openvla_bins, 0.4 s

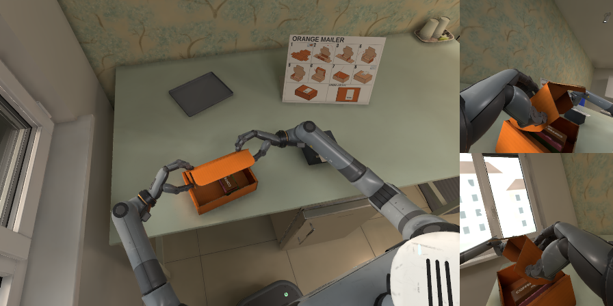R 54 3 941, -71 70 -4, -69 -71 -17, 43, tips 17 16 124, 26 76 125, 6 75 125, -15 75 121. L -137 79 890, 92 -5 39, 5 100 1, 42, tips 17 -16 124, 26 -76 125, 6 -75 125, -15 -75 121. Base. Camera 1938, 2 -55 -84

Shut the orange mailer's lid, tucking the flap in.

133 143 134 180 122 132 99 128 129 128 128 128 127 128 128 128 128 128 128 131 144 133 167 103 138 105 129 127 128 128 128 128 128 128 128 128 128 128 128 128 128
